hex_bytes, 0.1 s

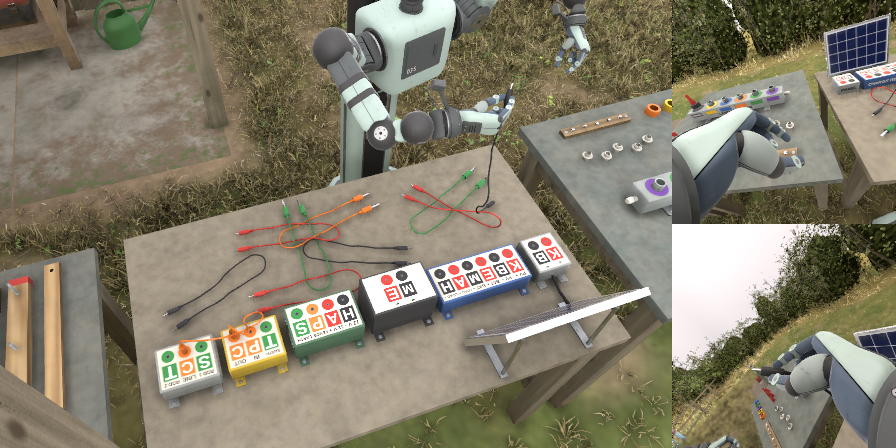R 359 739 855, 69 -8 71, 72 1 -70, 1, tips 11 30 104, 16 48 106, 5 37 53, -9 36 47. L 681 987 1288, -42 84 -35, -64 0 77, 14, tips 13 -20 104, 13 -58 105, 6 -37 62, -9 -34 55. Base. Camera 1238, 0 81 58, 100 0 0

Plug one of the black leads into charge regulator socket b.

9277F981981A866800FFF8028267F18037E17EE800800800800800800800800800800800800D3A800800800800800800800800800800800800800800800
